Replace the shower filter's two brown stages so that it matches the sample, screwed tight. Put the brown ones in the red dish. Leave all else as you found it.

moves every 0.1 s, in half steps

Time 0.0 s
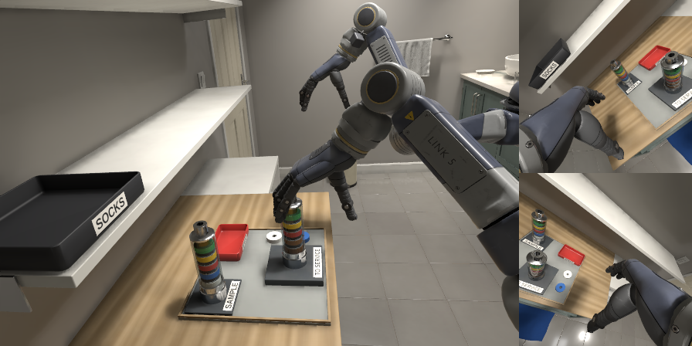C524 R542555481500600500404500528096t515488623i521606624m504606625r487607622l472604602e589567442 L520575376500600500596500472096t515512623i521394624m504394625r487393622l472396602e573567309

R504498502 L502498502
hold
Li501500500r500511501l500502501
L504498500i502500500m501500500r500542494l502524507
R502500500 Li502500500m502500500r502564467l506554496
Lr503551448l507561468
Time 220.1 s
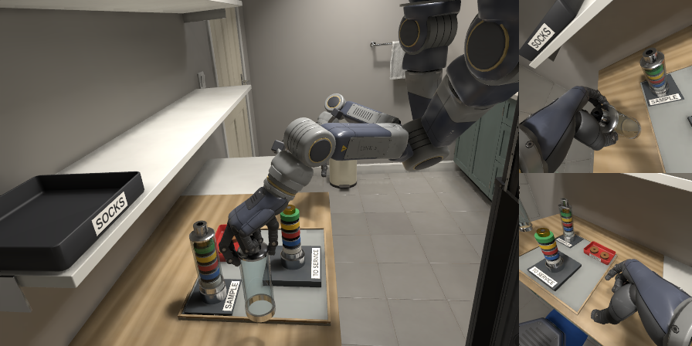C524 R531611494502591458400500494044t515506625i515587625m506544574r490540566l479539559e606587466 L491595381500600500597500524052t515486624i524419625m506419625r490457556l478458551e582564420

L524426560500476500500t502467492m501517496
L524426560500478500500i498517498
L524426560500478498500t502466491m500518495
L524426560500478498500
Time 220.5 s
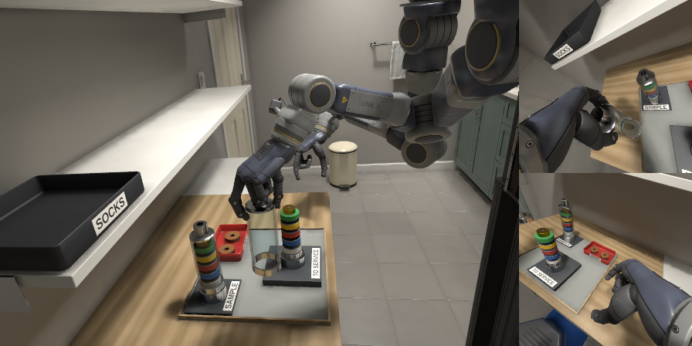C524 R531611494502591458400500494044t515506625i515587625m506544574r490540566l479539559e606587466 L495579395500600500591500541052t515486624i524419626m506419625r490457556l478458551e589554429

L526428558500478500500e522452528
L526440560500476500500e522458522
L524456560500474498500e518466516
L524478560500470500500
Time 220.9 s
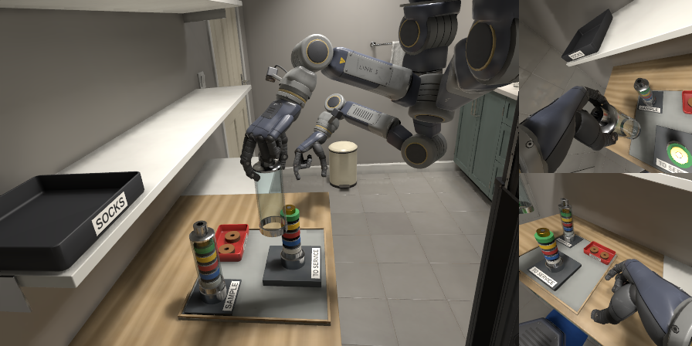C524 R531611494502591458400500494044t515506625i515587625m506544574r490540566l479539559e606587467 L500567408500600500584500555052t515486624i524419626m505419625r490457556l478458551e594545433

L526494562500468500500
L526504564500466500500
L526508564502466500500
L526508564502466500500
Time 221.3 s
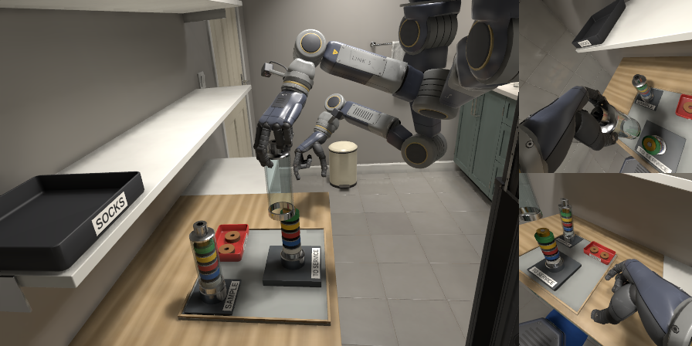C524 R531611494502591458400500494044t515506625i515587625m506544574r490540566l479539559e606587466 L506566424499600500565500576052t515486624i524419626m505419625r490457556l478458551e597543434

L524508560502468498500t502467492m501517496e492476512
L518506546502474498500e490476512
L514502532500482500500e492482508
L508500514e494492504
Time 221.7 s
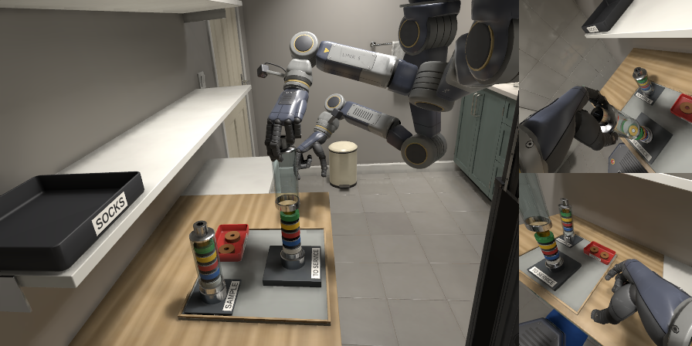C524 R531611494502591458400500494044t515506625i515587625m506544574r490540566l479539559e606588466 L510568435500600500549500587052t515486624i524419626m506419625r490457556l478458551e595539436

L504500502502498500500
hold
hold
hold
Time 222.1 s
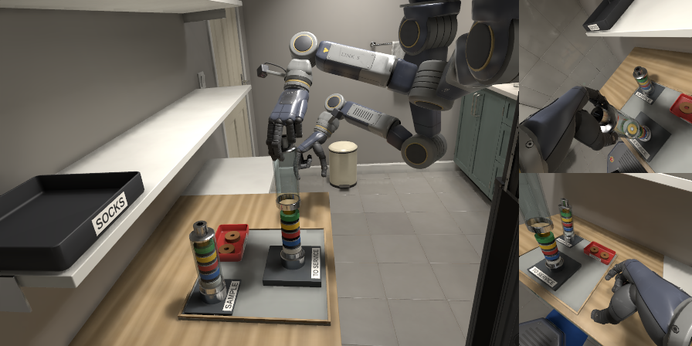C524 R531611494502591458400500494044t515506625i515587625m506544574r490540566l479539559e606588466 L510568436500600500548500588052t515486624i524419626m506419625r490457556l478458551e595539436

hold
L502500498
L502506496
L502512496
L502516496502500498500
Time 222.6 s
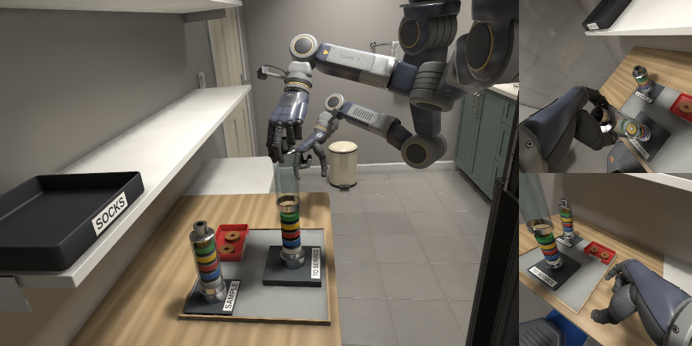C524 R531611494502591458400500494044t515506625i515587625m506544574r490540566l479539559e606588467 L510570436500600501548500588052t515486624i524419626m506419625r490457556l478458551e595540435

L502520498
L502522498
L502524498
L502526498
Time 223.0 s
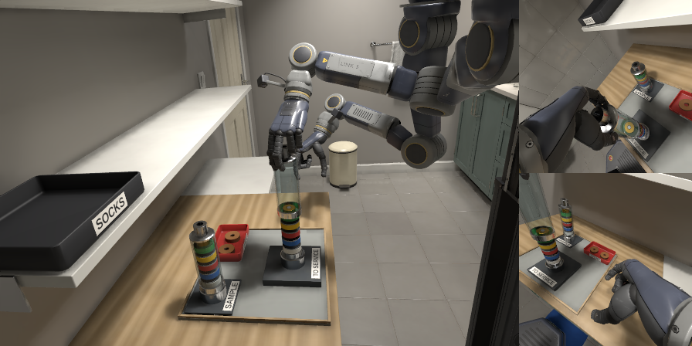C524 R531611494502591458400500494044t515506625i515587625m506544574r490540566l479539559e606588467 L510575436501600501548499588052t515486624i524419626m506419625r490457556l478458551e595543434

L502532498
L502536498
L502540496e504514492
L502544498e504514492
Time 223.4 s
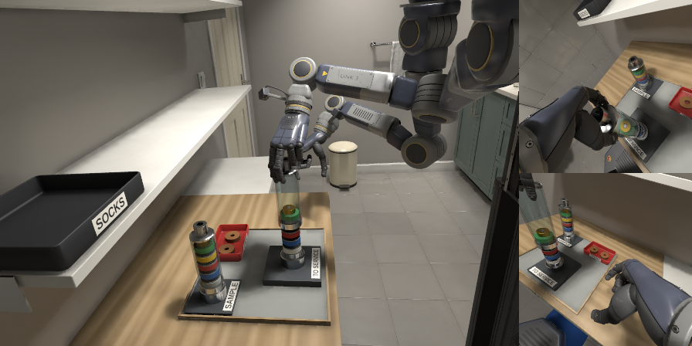C524 R531611494502591458400500494044t515506625i515587625m506544574r490540566l479539559e606588467 L510583436501600501548499588052t515486624i524419626m506419625r490457556l478458551e596546433

L502548498e502518490
L502546498e500518490
L502544498e500516490
L502540498
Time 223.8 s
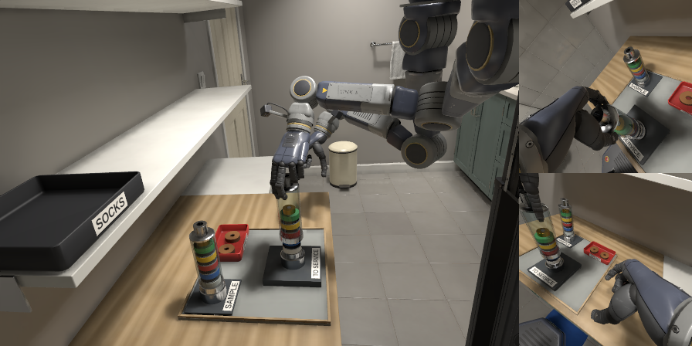C524 R531611494502591458400500494044t515506625i515587625m506544574r490540566l479539559e606587466 L510594436501600501548499588052t515486624i524419626m506419625r490457556l478458551e596550430

L502536498
L502528496
L502520496
L502514498
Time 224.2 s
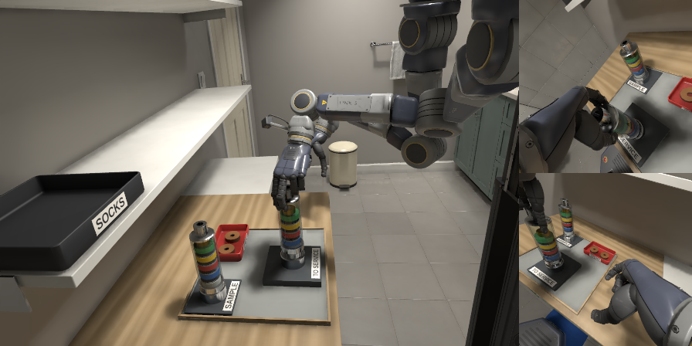C524 R531611494502591458400500494044t515506625i515587625m506544574r490540566l479539559e606587466 L510601436501600501548499588052t515486624i524419626m506419625r490457556l478458551e596553429

L502510498
L502504498500500502500
hold
L502498498498500500500
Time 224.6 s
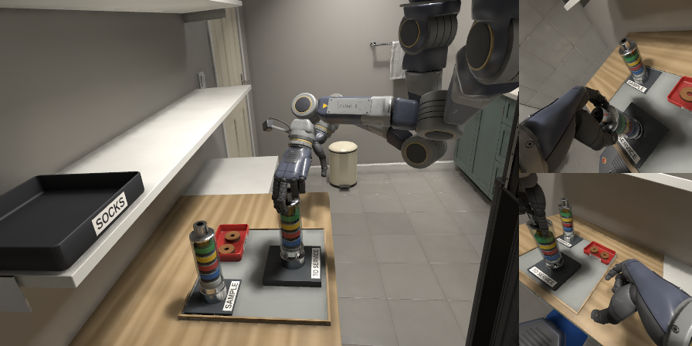C524 R531611494502591458400500494044t515506625i515587625m506544574r490540566l479539559e606587466 L510603436500600501548499588052t515486624i524419626m506419625r490457556l478458551e596554428

hold
Lt502468492i498515498m500516496
L502498496502500500500
hold
